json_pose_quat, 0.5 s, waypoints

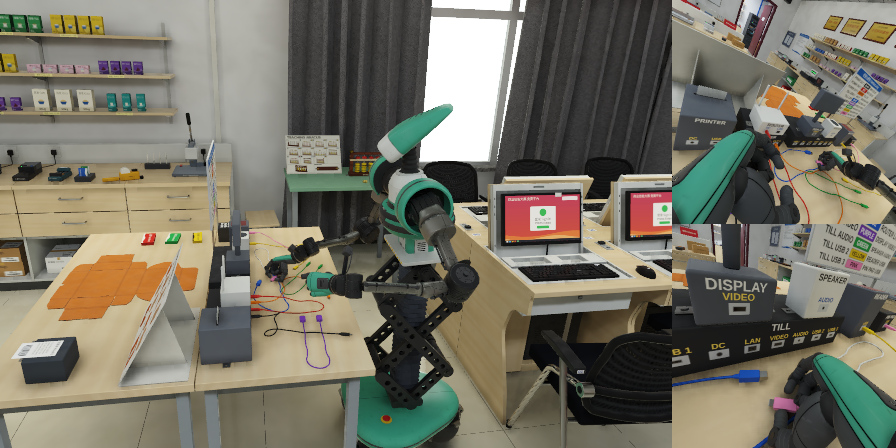R 537 -126 2, 39 23 -89, 70 -70 13, 11, tips 18 28 107, 17 65 108, 6 43 74, -10 40 66, -22 39 60. L 399 287 216, -14 -90 -41, -99 15 1, 12, tips 17 -28 106, 18 -66 108, 7 -44 74, -10 -40 66, -21 -39 59. Base. Camera 593 1699 934, -16 -92 -35, -99 16 3
{"right": {"position": [0.537, -0.126, 0.002], "rotation": [0.030, -0.893, -0.385, -0.232], "gripper": 0.011, "thumb": [0.018, 0.028, 0.107], "index": [0.017, 0.065, 0.108], "middle": [0.006, 0.043, 0.074], "ring": [-0.010, 0.040, 0.066], "little": [-0.022, 0.039, 0.060]}, "left": {"position": [0.399, 0.287, 0.216], "rotation": [0.416, 0.551, -0.632, 0.351], "gripper": 0.012, "thumb": [0.017, -0.028, 0.106], "index": [0.018, -0.066, 0.108], "middle": [0.007, -0.044, 0.074], "ring": [-0.010, -0.040, 0.066], "little": [-0.021, -0.039, 0.059]}, "base": [0.000, 0.000, 0.000]}

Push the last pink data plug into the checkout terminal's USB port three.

{"right": {"position": [0.538, -0.126, 0.001], "rotation": [0.029, -0.893, -0.385, -0.232], "gripper": 0.001, "thumb": [0.018, 0.033, 0.107], "index": [0.019, 0.055, 0.108], "middle": [0.006, 0.044, 0.074], "ring": [-0.009, 0.040, 0.066], "little": [-0.021, 0.039, 0.060]}, "left": {"gripper": 0.011, "index": [0.017, -0.067, 0.108], "middle": [0.007, -0.043, 0.074]}}
